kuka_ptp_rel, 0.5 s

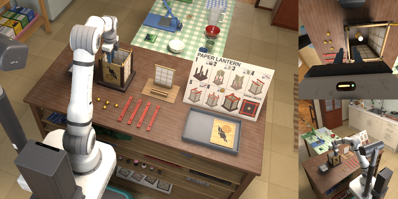R joints -10 26 96 0 58 101, 594 91 219, 0 0 -100, 100 -2 0, 30. Torso joints 490. Base. Camera -476 -407 1282, 63 16 -76, 31 -95 6

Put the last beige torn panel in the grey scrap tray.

PTP_REL {A1 0.03, A2 2.09, A3 1.90, A4 -0.01, A5 -3.98, A6 -0.01}
